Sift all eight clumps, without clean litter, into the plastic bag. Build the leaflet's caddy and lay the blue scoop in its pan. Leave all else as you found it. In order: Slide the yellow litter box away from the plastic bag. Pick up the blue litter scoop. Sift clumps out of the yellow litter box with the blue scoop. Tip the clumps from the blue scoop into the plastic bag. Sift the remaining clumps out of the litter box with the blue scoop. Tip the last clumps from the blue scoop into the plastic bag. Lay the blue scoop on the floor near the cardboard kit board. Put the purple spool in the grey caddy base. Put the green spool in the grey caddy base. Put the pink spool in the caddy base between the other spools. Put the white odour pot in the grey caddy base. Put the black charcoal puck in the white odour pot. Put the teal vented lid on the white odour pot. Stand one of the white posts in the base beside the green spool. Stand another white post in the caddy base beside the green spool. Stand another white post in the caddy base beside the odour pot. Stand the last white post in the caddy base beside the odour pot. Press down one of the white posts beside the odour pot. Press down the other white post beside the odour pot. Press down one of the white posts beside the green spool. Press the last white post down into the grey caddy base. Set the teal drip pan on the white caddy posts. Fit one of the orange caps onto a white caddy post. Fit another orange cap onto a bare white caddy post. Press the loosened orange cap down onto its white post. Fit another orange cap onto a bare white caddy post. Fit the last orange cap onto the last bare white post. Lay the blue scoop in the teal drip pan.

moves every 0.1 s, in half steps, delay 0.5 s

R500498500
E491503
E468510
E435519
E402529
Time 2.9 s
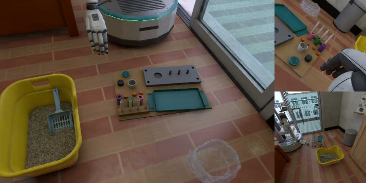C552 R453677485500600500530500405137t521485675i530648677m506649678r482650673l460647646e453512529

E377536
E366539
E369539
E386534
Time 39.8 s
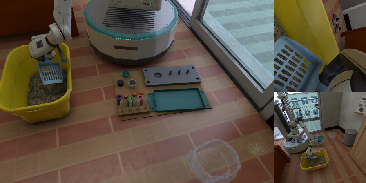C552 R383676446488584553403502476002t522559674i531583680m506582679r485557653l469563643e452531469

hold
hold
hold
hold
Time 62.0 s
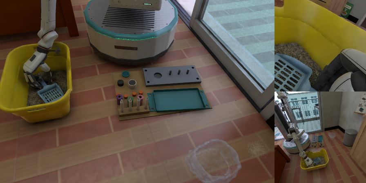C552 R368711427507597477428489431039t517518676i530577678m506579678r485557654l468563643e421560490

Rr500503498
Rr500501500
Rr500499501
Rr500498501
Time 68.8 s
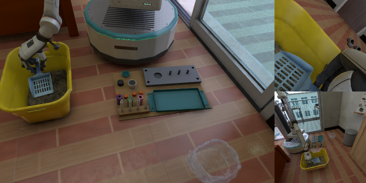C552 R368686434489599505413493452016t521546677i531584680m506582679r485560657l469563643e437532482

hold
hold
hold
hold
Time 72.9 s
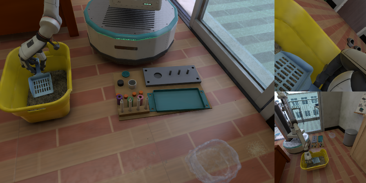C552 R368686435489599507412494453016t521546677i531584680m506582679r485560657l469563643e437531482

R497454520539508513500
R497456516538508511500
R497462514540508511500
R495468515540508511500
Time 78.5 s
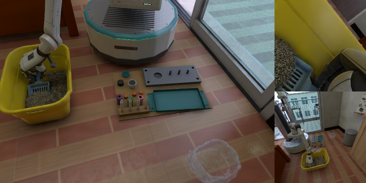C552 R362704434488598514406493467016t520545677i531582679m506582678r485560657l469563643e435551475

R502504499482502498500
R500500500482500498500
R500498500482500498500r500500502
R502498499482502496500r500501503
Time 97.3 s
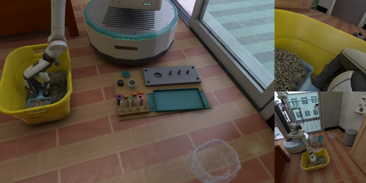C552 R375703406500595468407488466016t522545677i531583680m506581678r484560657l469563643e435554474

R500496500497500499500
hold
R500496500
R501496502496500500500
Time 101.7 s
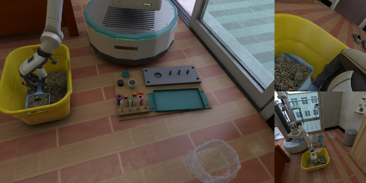C552 R383692408500599489407495463016t523545677i531584680m506581678r485556653l469564643e444540471

R435500481496500506500r499505505
R458500490498500501500r499506506
R570496521504500492500r499506505
R542494510501500497500r498505504
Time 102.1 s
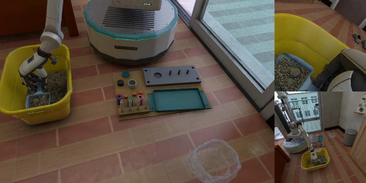C552 R383692408499599489407495463016t523545677i531584680m506581678r485558655l469564643e444540471

R434500482498500505500r499503502
R460500491500502500500
R571492518505502492500
R543482507509500501500
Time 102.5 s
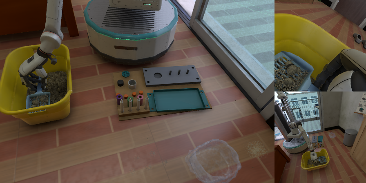C552 R379692407499599488407495463016t522545677i531584680m506581678r485560658l469564643e441543472

R438480476510498515500
R463476482516498513500
R567472509521498505500
R544476503515500505500
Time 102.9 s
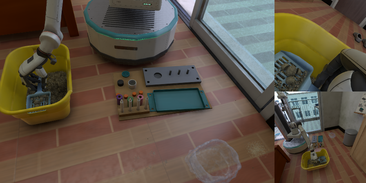C552 R380692407500599489407496463016t522545677i531584680m506582679r484561659l469564643e441543472

R444490482507500508500
R466498494504500499500
R565496518503500490500
R541494506499500498500
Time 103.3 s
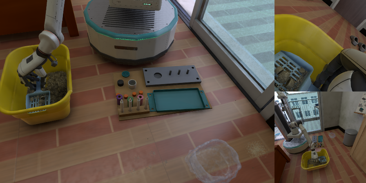C552 R379688406494600499408494462016t522545677i531584680m506582679r484562659l469564643e445541470

R442498483498500507500
R466500494499500503500
R563496519500500496500
R540496509499500503500
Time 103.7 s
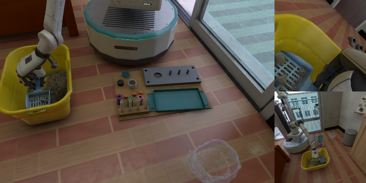C552 R383686406494600505408496462016t522545677i531584680m506582679r484562659l469564643e449537468

R441500486494498513500
R441506490492496514500
R512506508488492509500
R544518515483498494500
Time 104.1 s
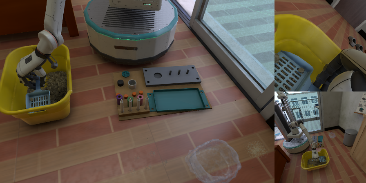C552 R380686405493600504408495462016t522545677i531584680m506582679r484562659l469564643e447540468

R529534515475510473500
R516544515471518462500
R503538514474512469500
R485530506478500493500
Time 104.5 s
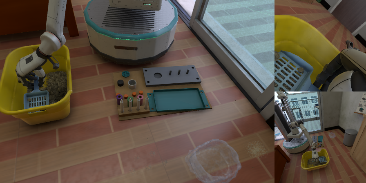C552 R376687405486599501409487460016t522545677i531584680m506582679r484562659l469563643e447541468

R484520502479492508500
R512520508480492503500
R514520510480496499500
R469522497480500499500
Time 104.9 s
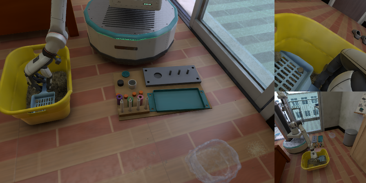C552 R383695407505598482405498468016t522545677i531584680m506582679r484562659l469563643e442543471

R456516491484502497500
R519506510492500495500
R553498516499498496500
R488496496499500503500
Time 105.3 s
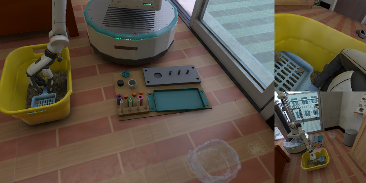C552 R382699408503595470407492464016t522545677i531584680m506582679r484562659l469563643e438547473

R439496485501502504500
R477486500506500500500
R519480512509498501500
R522486509
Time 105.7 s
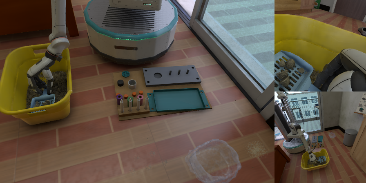C552 R382703408506593463407492465016t522545677i531584680m506582679r484562659l469563643e434553475

hold
hold
R500496500
R500496500502500499500
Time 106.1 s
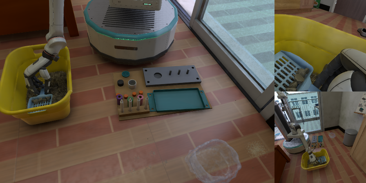C552 R379701408505594466407491464016t522545677i531584680m506582679r484562659l469563643e435550475

hold
hold
hold
hold
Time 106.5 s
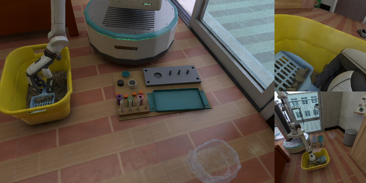C552 R379700408504594467407491464016t522545677i531584680m506582679r484562659l469563643e435550475

hold
hold
hold
hold
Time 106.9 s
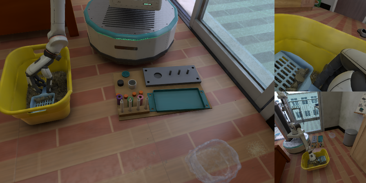C552 R379700408505594467407492464016t522545677i531584680m506582679r484562659l469563643e435549475

hold
hold
hold
hold
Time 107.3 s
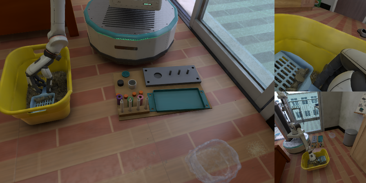C552 R379700408505594467407492464016t522545677i531584680m506582679r484562659l469563643e435549475

hold
hold
hold
hold
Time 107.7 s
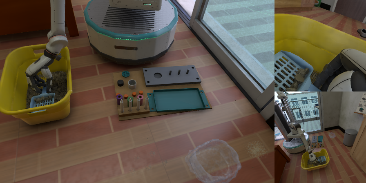C552 R379700408505594467407492464016t522545677i531584680m506582679r484562659l469563643e435549475

hold
hold
hold
hold
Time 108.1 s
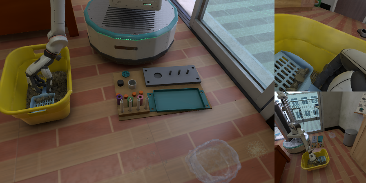C552 R379700408505594467407492464016t522545677i531584680m506582679r484562659l469563643e435549475

hold
hold
hold
hold
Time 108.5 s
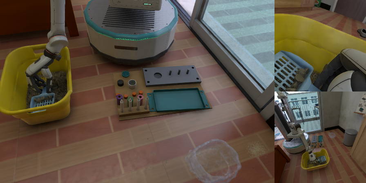C552 R379700408505594467407492464016t522545677i531584680m506582679r484562659l469563643e435549475

hold
hold
hold
hold
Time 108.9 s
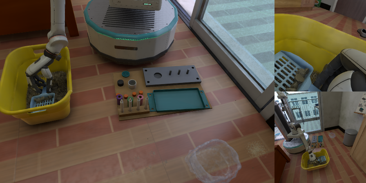C552 R379700408504594467407492464016t522545677i531584680m506582679r484562659l469563643e435549475

hold
hold
hold
hold
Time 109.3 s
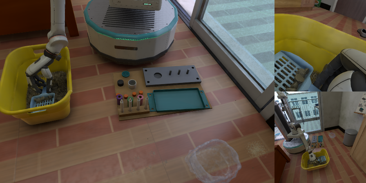C552 R379700408505594467407492464016t522545677i531584680m506582679r484562659l469563643e435549475

hold
hold
hold
hold
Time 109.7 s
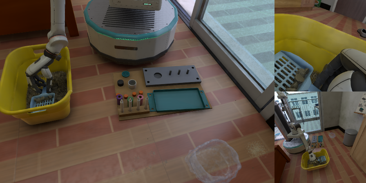C552 R379700408505594467407492464016t522545677i531584680m506582679r484562659l469563643e435549475

hold
hold
hold
hold
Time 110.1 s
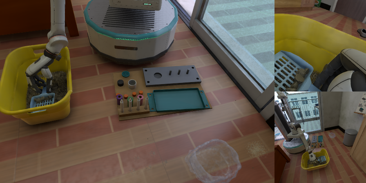C552 R379700408505594467407492464016t522545677i531584680m506582679r484562659l469563643e435549475

hold
hold
hold
hold
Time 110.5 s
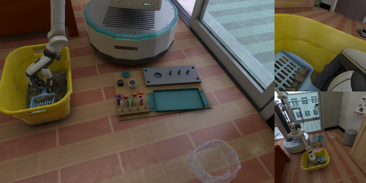C552 R379700408505594467407492464016t522545677i531584680m506582679r484562659l469563643e435549475

hold
hold
hold
hold
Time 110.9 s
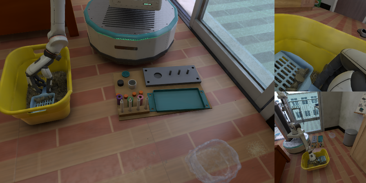C552 R379700408505594467407492464016t522545677i531584680m506582679r484562659l469563643e435549475

hold
hold
hold
hold
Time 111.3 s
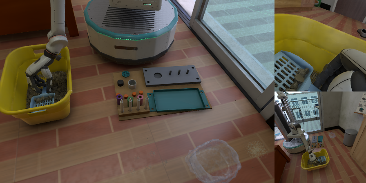C552 R379700408505594467407492464016t522545677i531584680m506582679r484562659l469563643e435549475

hold
hold
hold
hold
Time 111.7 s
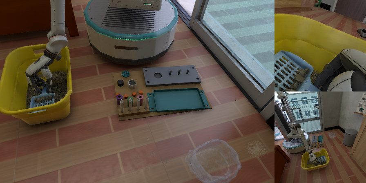C552 R379700408505594467407492464016t522545677i531584680m506582679r484562659l469563643e435549475

hold
hold
hold
hold
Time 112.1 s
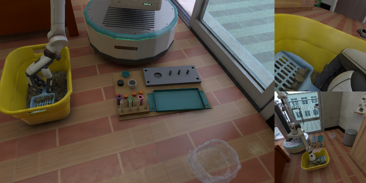C552 R379700408505594467407492464016t522545677i531584680m506582679r484562659l469563643e435549475

hold
hold
hold
hold
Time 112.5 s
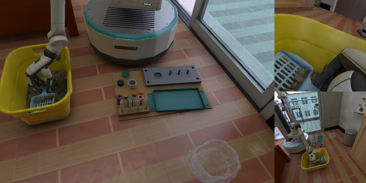C552 R379700408504594467407492464016t522545677i531584680m506582679r484562659l469563643e435549475

hold
hold
hold
hold
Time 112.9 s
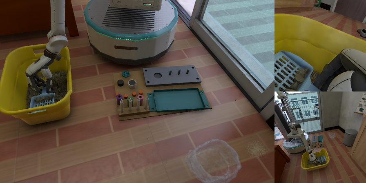C552 R379700408505594467407492464016t522545677i531584680m506582679r484562659l469563643e435549475

hold
hold
hold
hold
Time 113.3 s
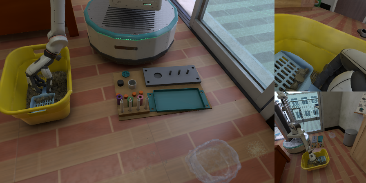C552 R379700408505594467407492464016t522545677i531584680m506582679r484562659l469563643e435549475

hold
hold
hold
hold
